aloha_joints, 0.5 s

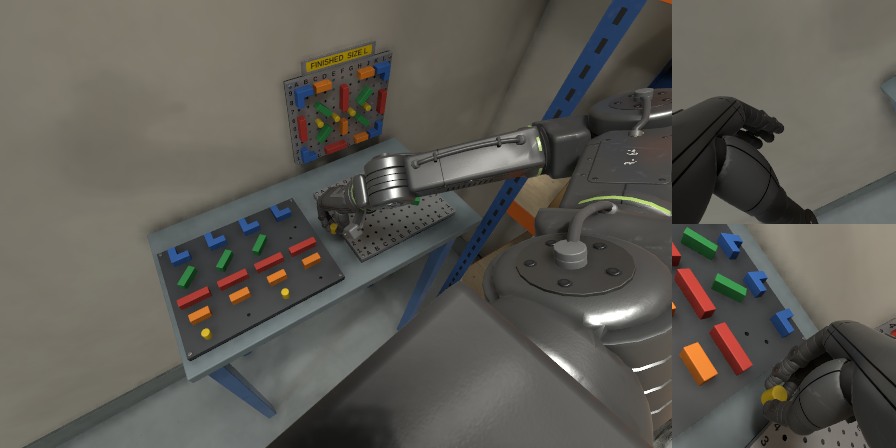R joints 57 82 -86 130 36 -45 55, 414 -283 960, 0 0 -100, 97 22 0, 7, tips 12 28 104, 20 47 106, 5 48 105, -8 36 47, -19 35 43. L joints 143 61 -128 129 81 -67 67, 460 220 1209, 0 0 -100, -100 0 0, 81, tips 13 10 103, 18 -89 104, 3 -90 105, -11 -90 102, -24 -88 86. Torso joints 818. Base. Head -38 53. Camera 111 -47 1480, 47 -38 -80, -62 -78 0
[2.498, 1.061, -2.231, 2.248, 1.414, -1.165, 1.174, 1.00, 0.013, 0.010, 0.103, 0.018, -0.089, 0.104, 0.003, -0.090, 0.105, -0.011, -0.090, 0.102, -0.024, -0.088, 0.086, 0.988, 1.439, -1.494, 2.264, 0.630, -0.784, 0.965, 0.08, 0.012, 0.028, 0.104, 0.020, 0.047, 0.106, 0.005, 0.048, 0.105, -0.008, 0.036, 0.047, -0.019, 0.035, 0.043, 0.818, 0.000, 0.000, 0.000, -0.672, 0.924]

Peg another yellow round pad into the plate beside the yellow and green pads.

[2.497, 1.060, -2.231, 2.247, 1.414, -1.165, 1.174, 1.00, 0.013, 0.010, 0.103, 0.018, -0.089, 0.104, 0.003, -0.090, 0.105, -0.011, -0.090, 0.102, -0.024, -0.088, 0.086, 0.959, 1.607, -1.465, 2.002, 0.881, -0.550, 0.757, 0.00, 0.015, 0.046, 0.098, 0.017, 0.035, 0.101, 0.004, 0.040, 0.101, -0.008, 0.035, 0.048, -0.018, 0.035, 0.042, 0.818, 0.000, 0.000, 0.000, -0.672, 0.924]
